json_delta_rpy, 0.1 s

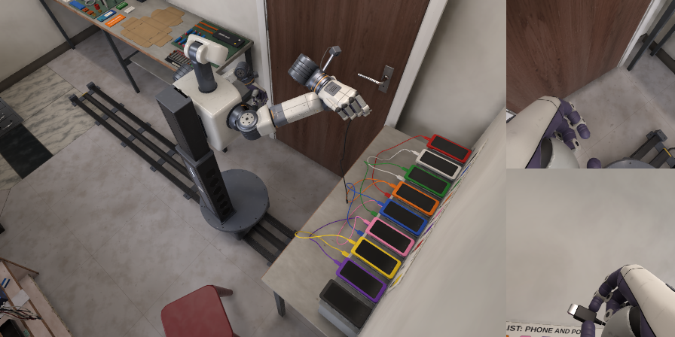R 166 -640 1383, 21 -68 -71, -31 -73 61, 4, tips 18 33 106, 18 60 108, 6 44 64, -10 42 57, -22 42 52. L 365 63 782, -51 -44 -74, -86 21 47, 14, tips 17 -26 106, 17 -67 108, 7 -43 74, -10 -40 66, -21 -39 60. Base. Camera -444 -924 2104, 31 45 -84, 72 -69 -10

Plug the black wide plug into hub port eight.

{"right": {"position": {"x": -21.9, "y": -3.0, "z": -0.4}, "grip": 0.00}}
